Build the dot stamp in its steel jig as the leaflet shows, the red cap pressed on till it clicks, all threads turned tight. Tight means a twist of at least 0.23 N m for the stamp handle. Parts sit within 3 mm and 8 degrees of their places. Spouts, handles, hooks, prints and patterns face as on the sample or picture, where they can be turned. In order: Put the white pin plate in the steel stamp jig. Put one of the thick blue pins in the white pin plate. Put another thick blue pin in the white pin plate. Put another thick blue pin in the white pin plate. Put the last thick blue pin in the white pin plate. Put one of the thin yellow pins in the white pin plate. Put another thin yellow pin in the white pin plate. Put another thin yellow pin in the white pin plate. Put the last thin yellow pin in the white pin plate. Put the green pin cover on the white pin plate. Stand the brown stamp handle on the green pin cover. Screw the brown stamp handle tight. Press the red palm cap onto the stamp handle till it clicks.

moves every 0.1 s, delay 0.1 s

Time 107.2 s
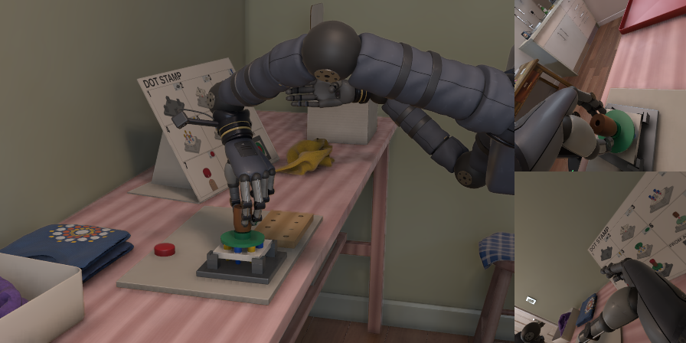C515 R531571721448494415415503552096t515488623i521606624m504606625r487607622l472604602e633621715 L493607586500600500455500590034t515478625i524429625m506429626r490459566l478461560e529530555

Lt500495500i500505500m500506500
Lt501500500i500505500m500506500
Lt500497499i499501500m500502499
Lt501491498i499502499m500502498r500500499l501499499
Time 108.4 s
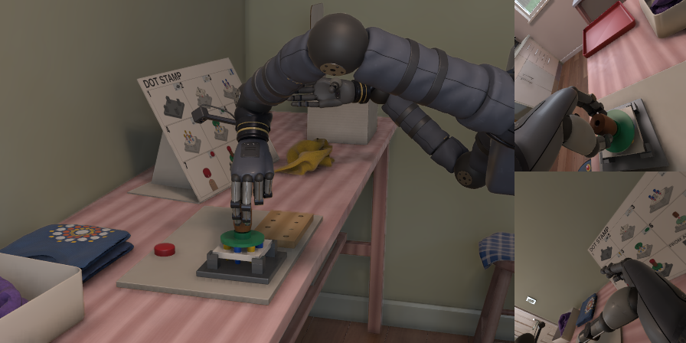C515 R532571721448494415415503552096t515488623i521606624m504606625r487607622l472604602e633621715 L493608587500600500523500597027t515475624i524432625m506433625r490460559l479461554e532528546

L500500499500549500500e508514458
L500500500500549500500e512517454
L500500500500549500500r500499499l500499499e515524452
L500499500500549500500
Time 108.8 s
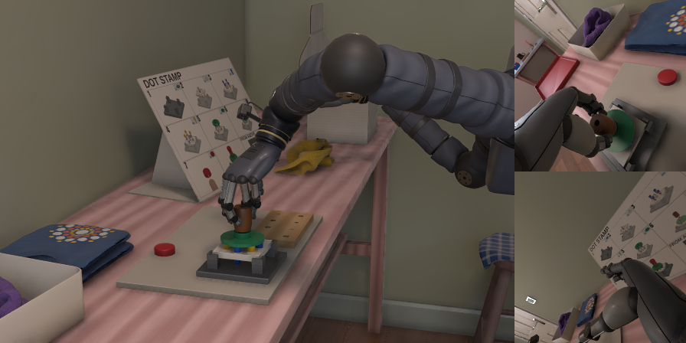C515 R531571721448494415415503552096t515488623i521606624m504606625r487607622l472604602e633621715 L493608586501600500583500556027t515475624i524432625m506433625r490459557l479460552e537536527

L500500499500549501500
L500500500501549501500r499499499l500499499
L501500500500548500500
L500500500500547500500
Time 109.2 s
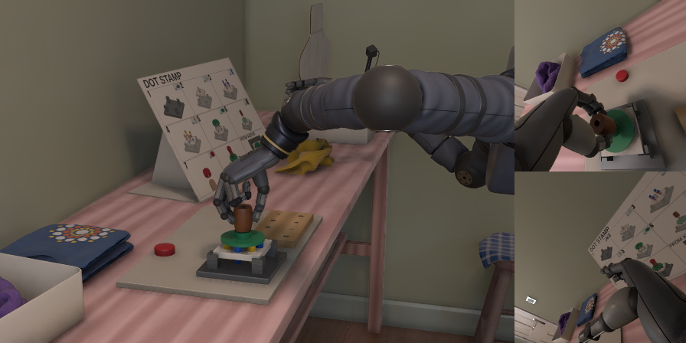C515 R531571721448494415415503552096t515488623i521606624m504606625r487607622l472604602e633621715 L493608586500600499599500485027t515475624i524432625m506433625r490458556l478458551e548543509

L500500500501543500500
L500500500501538499500e512504488
L500500500500536499500
L500500500500536500500
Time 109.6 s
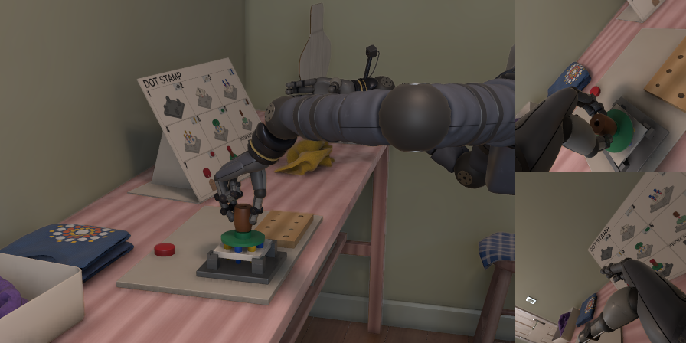C515 R531571721448494415415503552096t515488623i521606624m504606625r487607622l472604602e633621715 L493608586500600500573500432027t515475624i524432625m506433625r490458556l478458551e553546503

L500500500500536500500e497510501
L500500500500536500500e493516504
L500500500500539500500e488517509
L500500500500542500500
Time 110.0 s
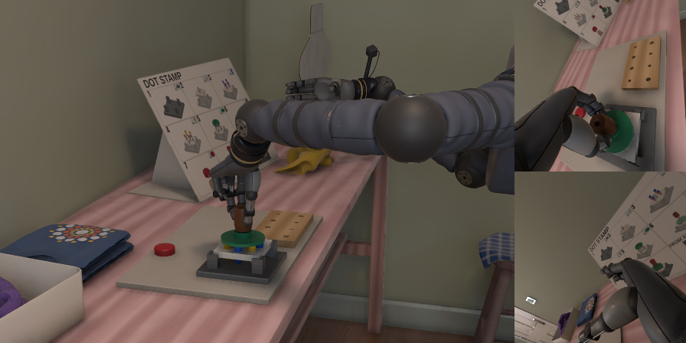C515 R531571721447495415415503552096t515488623i521606624m504606625r487607622l472604602e633621715 L493608586500600499534500406027t515474624i524432625m506433625r490458556l478458551e552550504

L501500500500539500500
L501500501500534500500
L501499501500522500500
L501499500500509500500
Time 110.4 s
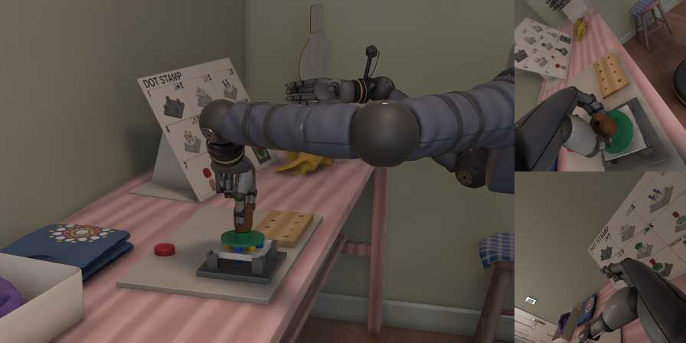C515 R531571721447494415415503552096t515488623i521606624m504606625r487607622l472604602e634621715 L493608587500600500478500402027t515475624i524432625m506433625r490458556l478458551e543553512

hold
hold
hold
L500500500
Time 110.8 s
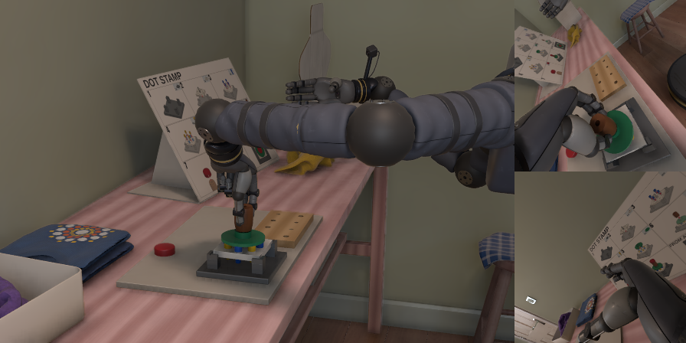C515 R531571721448494415415503552096t515488623i521606624m504606625r487607622l472604602e634621715 L493607586500600500476500403027t515475624i524432625m506433625r490458556l478458551e543553513

hold
L500500499
hold
Lt499487497i500506499
hold
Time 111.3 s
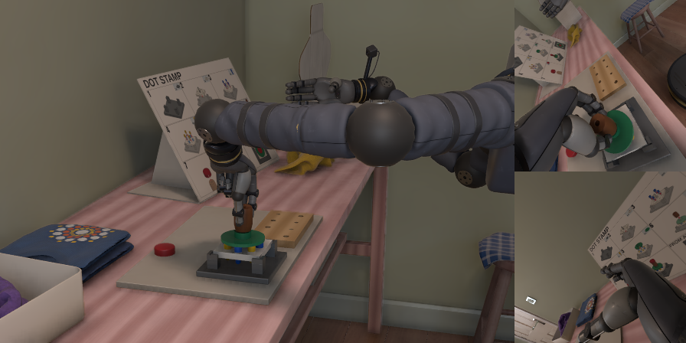C515 R531571721448494415415503552096t515488623i521606624m504606625r487607622l472604602e633621715 L493608586500600500477500403027t515475624i524432625m506433625r490458556l478458551e543553513

hold
Lt500492498i499504499m500504498
L500499500t501498500i500501500m500501500
Lt501501500i500499500m500499500
L500499500500498500500t501502500i500497500m500498500
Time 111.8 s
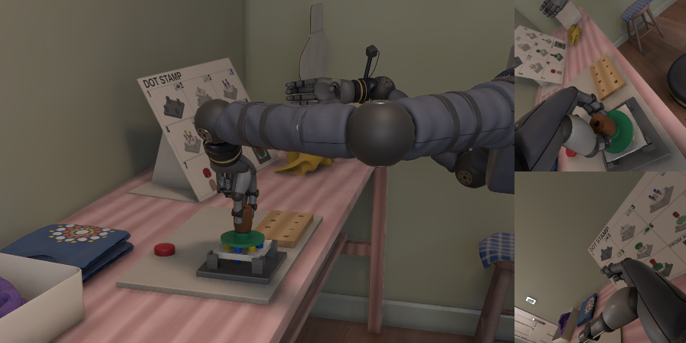C515 R531571721448494415415503552096t515488623i521606624m504606625r487607622l472604602e633621715 L493608586500600500477500403029t514476625i525432625m506432626r490458556l478458551e543553513

L500499500500488500500t500503500i500496500m500497500
L500499500500476500500t500504500i500495500m500494500r500500501l500500501
L501500499500466501500i499497500m500496500r500500503l500502504
L501500499500459501500t501502500r500501503l500501503e520496480
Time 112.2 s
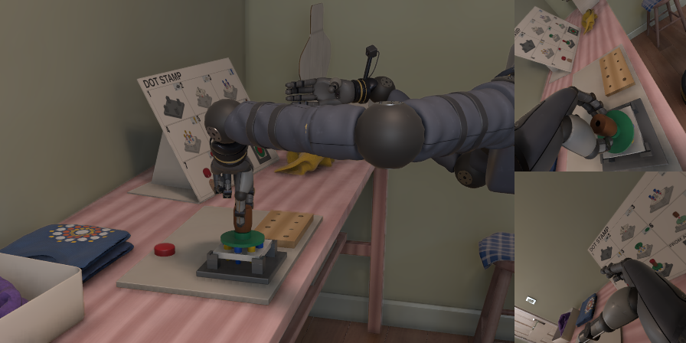C515 R531571721448494415415503552096t515488623i521606624m504606625r487607622l472604602e633621715 L493608586500600499509499400039t514480625i524426625m506426626r490458557l478459552e548553507

L501500500501458500500r500502506l501502505
L500499501501460500500l500500503
L500500501500462500500r500500504l500500503
L500500501500462500500r500500502
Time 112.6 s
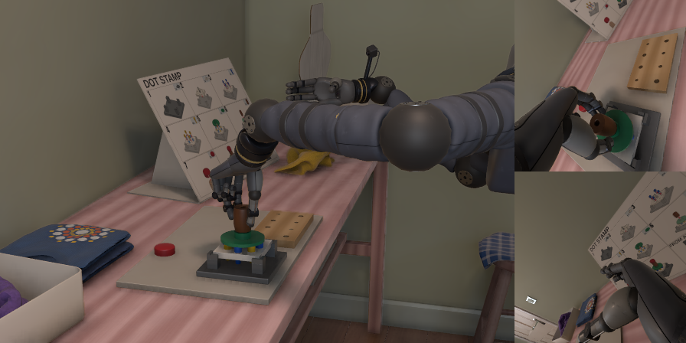C515 R531571721448494415415503552096t515488623i521606624m504606625r487607622l472604602e633621715 L493608586500600499564500423039t515480625i524426625m506426626r490459563l478460557e553552502

L500500500500461500500r500500502l501500502
L500500500500459500500
L499500500500456500500r500500502
L499500500500453500500l500501501
